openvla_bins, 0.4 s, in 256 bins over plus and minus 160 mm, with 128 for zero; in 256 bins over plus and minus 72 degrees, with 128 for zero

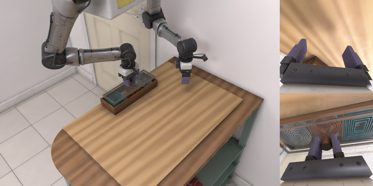R -52 -57 1311, 3 75 66, -71 49 -51, 27. L 230 -91 1332, 4 75 66, -1 66 -75, 94. Base. Camera 928, -3 -75 -66

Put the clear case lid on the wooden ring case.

127 133 133 128 128 128 38 128 128 128 128 128 128 255 128 128 128
